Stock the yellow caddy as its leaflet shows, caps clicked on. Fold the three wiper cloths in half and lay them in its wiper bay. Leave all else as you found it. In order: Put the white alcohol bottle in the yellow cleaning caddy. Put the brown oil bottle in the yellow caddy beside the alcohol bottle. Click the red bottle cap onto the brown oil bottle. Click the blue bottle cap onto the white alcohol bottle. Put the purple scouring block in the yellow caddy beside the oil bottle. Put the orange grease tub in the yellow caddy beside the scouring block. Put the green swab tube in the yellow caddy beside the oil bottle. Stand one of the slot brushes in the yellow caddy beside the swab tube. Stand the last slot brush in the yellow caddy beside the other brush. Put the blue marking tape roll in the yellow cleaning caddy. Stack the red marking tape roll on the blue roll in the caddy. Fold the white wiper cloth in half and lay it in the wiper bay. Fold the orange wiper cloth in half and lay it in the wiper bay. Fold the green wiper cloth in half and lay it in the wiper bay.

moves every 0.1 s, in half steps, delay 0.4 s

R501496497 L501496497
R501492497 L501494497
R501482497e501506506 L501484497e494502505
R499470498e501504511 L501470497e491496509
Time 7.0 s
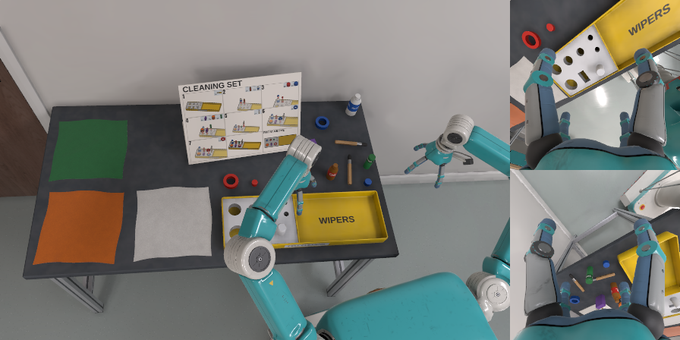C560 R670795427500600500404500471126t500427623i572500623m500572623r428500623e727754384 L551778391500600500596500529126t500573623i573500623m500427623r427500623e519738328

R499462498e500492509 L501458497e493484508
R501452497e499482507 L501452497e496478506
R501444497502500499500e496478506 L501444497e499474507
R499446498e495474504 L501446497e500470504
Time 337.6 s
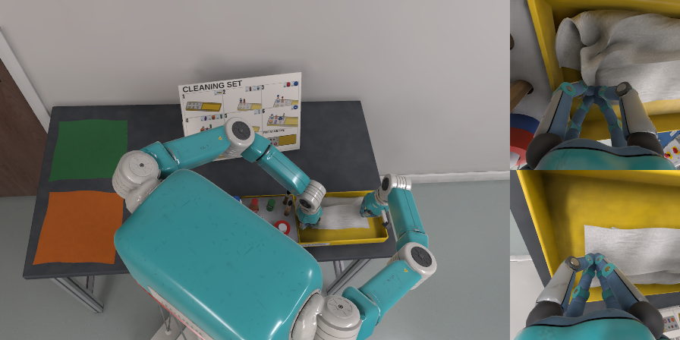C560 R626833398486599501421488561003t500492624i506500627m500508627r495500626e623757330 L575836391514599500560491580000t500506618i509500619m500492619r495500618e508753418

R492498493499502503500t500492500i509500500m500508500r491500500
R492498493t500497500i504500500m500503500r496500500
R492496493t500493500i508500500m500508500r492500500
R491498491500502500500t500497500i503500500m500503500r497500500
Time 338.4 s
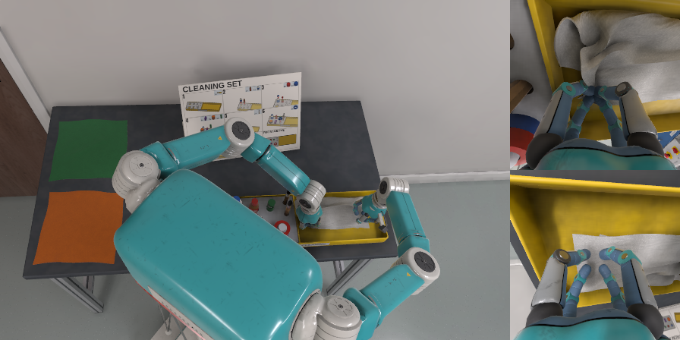C560 R623833395484599500423487563024t500481623i519500623m500519623r481500623e625758327 L575836391514599500560491580000t500506618i509500619m500492619r495500618e508753418

R491498491t500494500i507500500m500507500r494500500
R492498493499502503500
R496504495i503500500
R499508498
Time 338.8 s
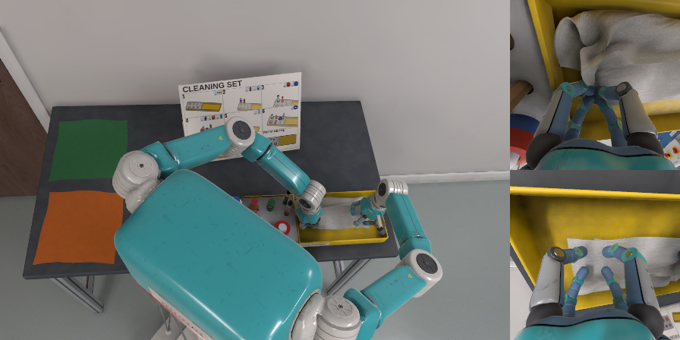C560 R621833393482598499424487563036t500475623i524500623m500524623r475500623e626757326 L575836391514599500560491580000t500506618i509500619m500492619r495500618e508752418

R499510498
R499510498
hold
Rr499500500
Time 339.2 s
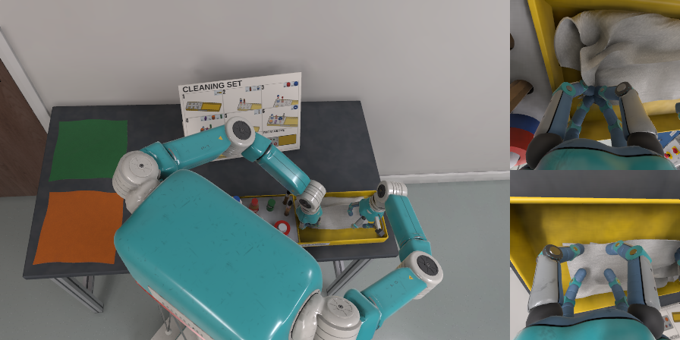C560 R620834392481598499425486564046t500470623i529500623m500530623r471500623e626758325 L575836391514599500560491580000t500506618i509500619m500492619r495500618e508752418

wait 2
R499496498
R498490496r498500501
R497490490
R496494482r499500500
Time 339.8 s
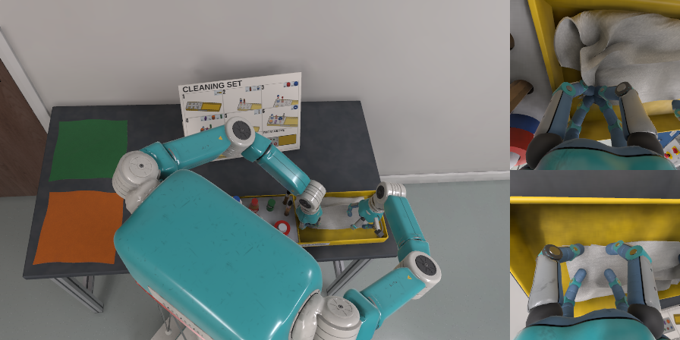C560 R620835392481598499425486564046t500471623i529500623m500530623r471500623e626759325 L575836391514599500560491580000t500506618i509500619m500492619r495500618e508752418

R497502484r501500500
R499506494
R500506500
R498504501
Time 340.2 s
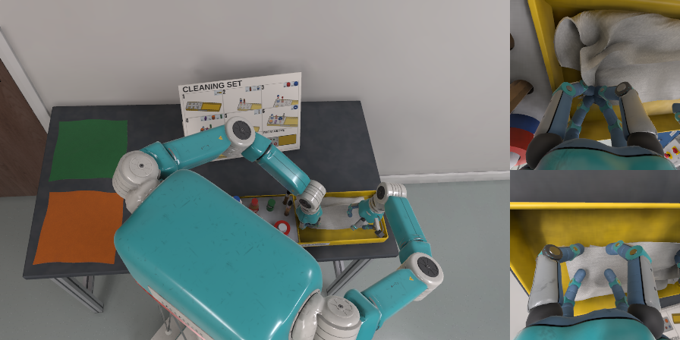C560 R620834391481598499425486564046t500470623i529500623m500530623r470500624e626758324 L575836391514599500560491580000t500506618i509500619m500492619r495500618e508752418

Rr499500500
hold
hold
R500502500t500503500i496500499m500496499r503500500
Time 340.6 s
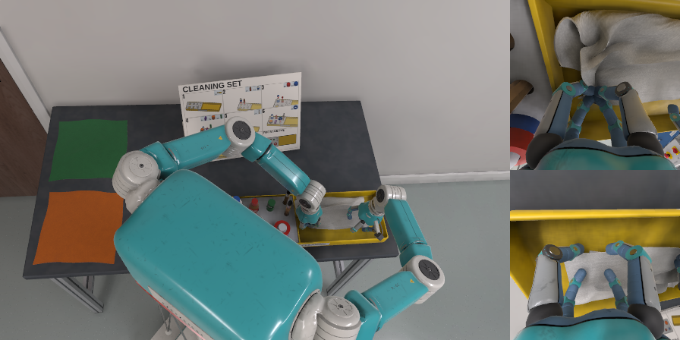C560 R619835390481598499425486564046t500470623i529500623m500530623r472500623e627759322 L575836391514599500560491580000t500506618i509500619m500492619r495500618e508752418

R501504502t500507498i489500497m500489497r510500498
R501504502t500514495i480500492m500479492r519500493
R501502502t500521490i472500485m500471485r528500485
R502498504t500519491i475500486m500475486r525500486
R502498504t500507498i491500497m500491497r509500497
R502498504t500497503i502500504m500503504r498500504
R504498503t500497503i503500504m500504504r497500504
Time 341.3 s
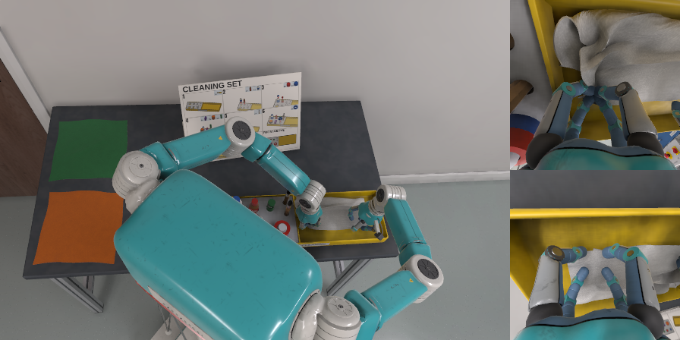C560 R620836390481598499425486564029t500478621i519500620m500520620r481500620e627759323 L575836391514599500560491580000t500506618i509500619m500492619r495500618e508752418

R504500503m500503503
R502500504t500499502i502500502m500502502r498500502
Rt500499502i503500502m500503502r497500502
Rt500498502i504500503m500503502r496500502
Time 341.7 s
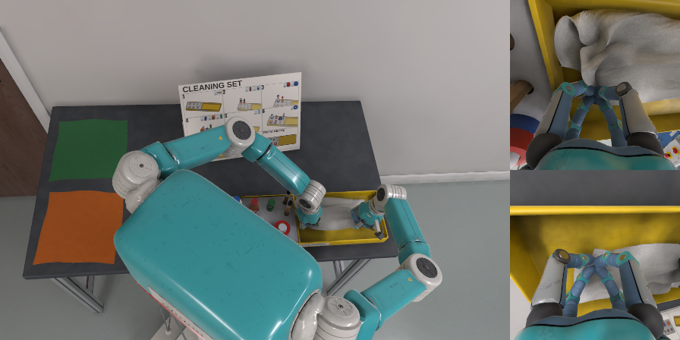C560 R620836391481598499425486564006t500488618i508500616m500507616r492500616e626759324 L575836391514599500560491580000t500506618i509500619m500492619r495500618e508752418

Rt500499501i503500502r498500501
Ri501500501m500501501
Rr500500501
Rt500500501
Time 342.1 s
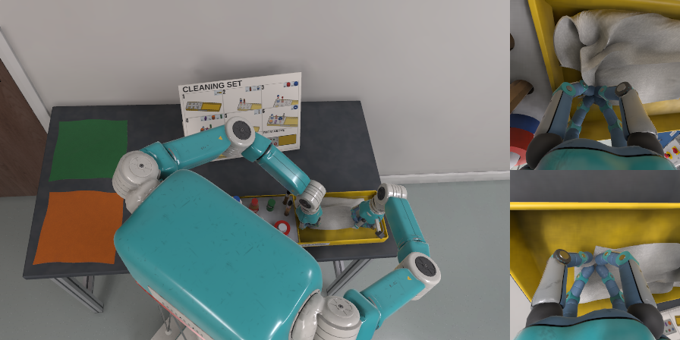C560 R621836391481598499425486564012t500486621i511500620m500512620r489500620e625759324 L575836391514599500560491580000t500506618i509500619m500492619r495500618e508752418

R502498499i499500499m500498499r501500500
R503498501t500502499i496500498m500496498r503500498
Rt500507497i489500495m500489495r510500495
R501498502t500512493i482500490m500483490r517500490
R501498502t500509495i487500493m500488493r513500493
R501498502t500505498i494500497m500496498r507500497
hold
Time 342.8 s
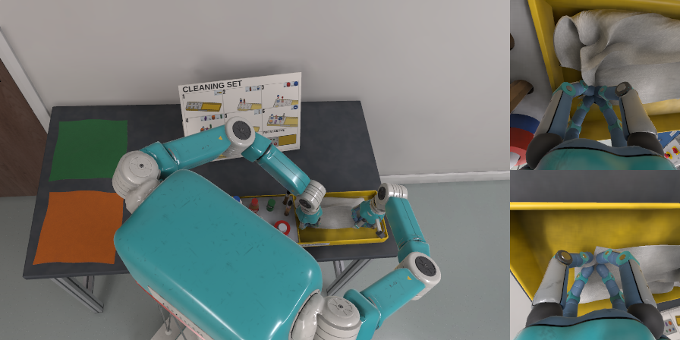C560 R621836391481598499425486564010t500488621i511500620m500511620r489500620e625759324 L575836391514599500560491580000t500506618i509500619m500492619r495500618e508752418

Ri494500497
Rm500495498r508500496
Rt500506497
Ri493500497
hold
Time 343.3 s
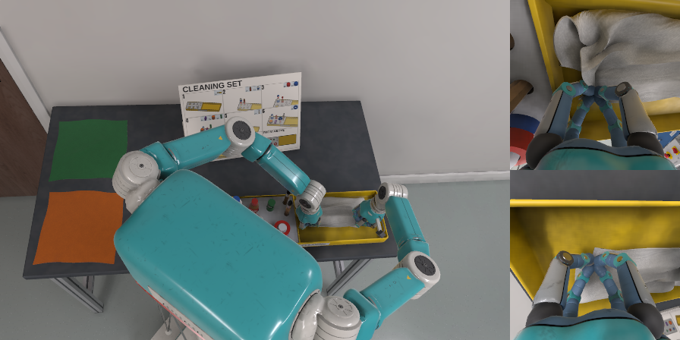C560 R621836392481598499425486564003t500489621i507500619m500505619r491500620e625759325 L575836391514599500560491580000t500506618i509500619m500492619r495500618e508752418

Rr509500496
Ri493500496
Rt500507497m500494497
hold
Ri492500496r509500495
R500498500r510500495
R501492502501500497500 L497498499500502500500
R500484504 L497490499
R498474505500500496500t500508496m500493496 L498478496501504502500i477500484m500522484r520500485
R496468506499500494500i491500495 L500468496503506501500
R499466507499500494500 L500464496
R499466507500500496500 L499462498500504500500t500489493m500522483
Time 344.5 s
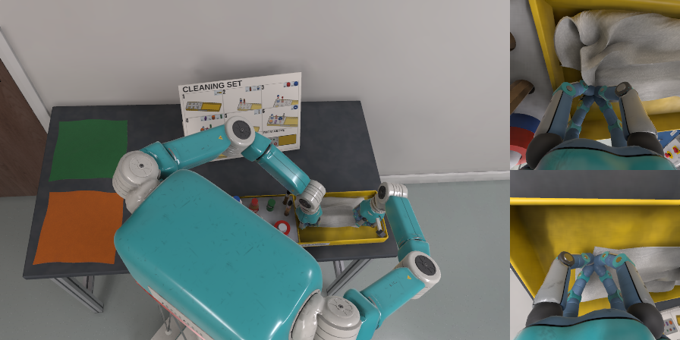C560 R622835392482598499425487564003t500489622i507500620m500505619r492500621e625759325 L575836391514599500560491579000t500506618i509500619m500492619r495500618e508752418

R499464507 L498464501
R498464505 L499464503i476500483
R498464505 L499464503497500499500
R498466505 L498464505496500500500
